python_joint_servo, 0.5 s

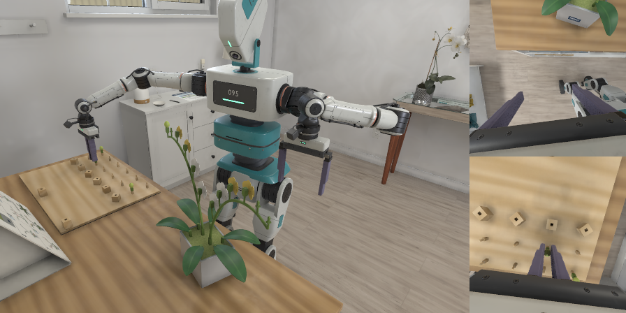R joints 97 79 -121 62 -77 70 -10, 388 -656 55, 0 0 -100, -17 -98 0, 16. L joints 129 93 -114 136 -80 102 -135, 280 359 217, 0 0 -100, 0 -100 0, 128. Torso joints 391. Base. Camera 1100 652 713, -75 -50 -43, -57 82 2
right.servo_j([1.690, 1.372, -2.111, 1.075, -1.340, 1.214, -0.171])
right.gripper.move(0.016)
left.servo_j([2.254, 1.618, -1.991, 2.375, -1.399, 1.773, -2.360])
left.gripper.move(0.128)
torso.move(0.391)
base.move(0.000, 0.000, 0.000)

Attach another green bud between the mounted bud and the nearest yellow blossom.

right.servo_j([1.846, 1.450, -2.025, 1.248, -1.484, 1.408, -0.028])
right.gripper.move(0.000)
